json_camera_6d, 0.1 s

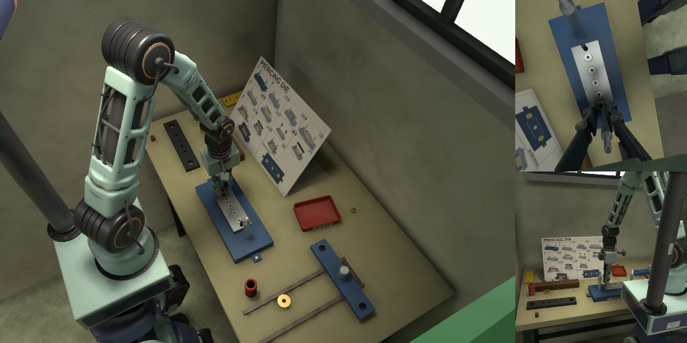R -106 51 1219, -2 59 80, -88 37 -29, 16. Base. Camera 1099, 2 -60 -80
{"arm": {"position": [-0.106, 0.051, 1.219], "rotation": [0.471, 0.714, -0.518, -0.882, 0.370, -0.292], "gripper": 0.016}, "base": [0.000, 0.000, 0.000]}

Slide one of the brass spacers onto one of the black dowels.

{"arm": {"position": [-0.106, 0.054, 1.224], "rotation": [0.471, 0.714, -0.518, -0.882, 0.370, -0.292], "gripper": 0.000}, "base": [0.000, 0.000, 0.000]}
